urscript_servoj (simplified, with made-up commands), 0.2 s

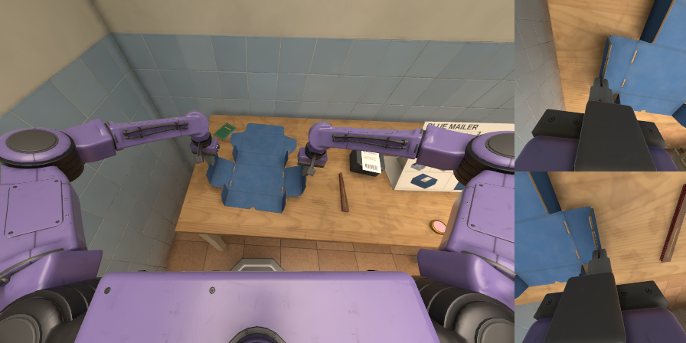R joints 104 43 56 101 -62 -76 82, 498 -198 104, 0 1 -100, -13 -99 -1, 2. L joints 100 37 60 87 -57 -78 60, 552 197 103, 0 -1 -100, -13 -99 1, 2. Torso joints 776. Base. Head 0 57. Camera 120 0 699, 54 0 -84, 0 -100 0
right: servoj([1.8171, 0.7577, 0.9846, 1.7702, -1.0850, -1.3299, 1.4395])
right: rq_move(250)
left: servoj([1.7464, 0.6442, 1.0411, 1.5183, -1.0013, -1.3637, 1.0507])
left: rq_move(250)
set_torso([0.776])
set_base([0.000, 0.000, 0.0000])
set_head([-0.0014, 1.0013])

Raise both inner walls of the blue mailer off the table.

right: servoj([1.8217, 0.7545, 0.9815, 1.7705, -1.0842, -1.3371, 1.4456])
right: rq_move(147)
left: servoj([1.7501, 0.6426, 1.0363, 1.5225, -1.0047, -1.3677, 1.0588])
left: rq_move(142)
set_base([0.000, 0.000, -0.0002])
